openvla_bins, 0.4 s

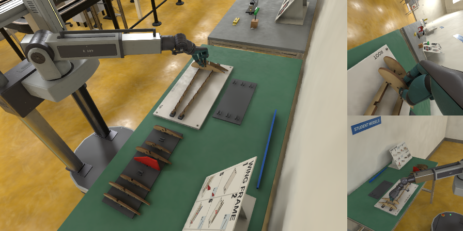R 173 -302 1245, 47 72 51, 51 -69 52, 1, tips 15 39 122, 24 54 121, 7 55 123, -8 29 64, -17 31 57. Base. Camera 794, -12 -67 -74

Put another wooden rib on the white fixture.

129 135 136 128 130 128 0 128 128 128 128 128 128 128 128 128 128 128 128 128 128 128 128 128 128
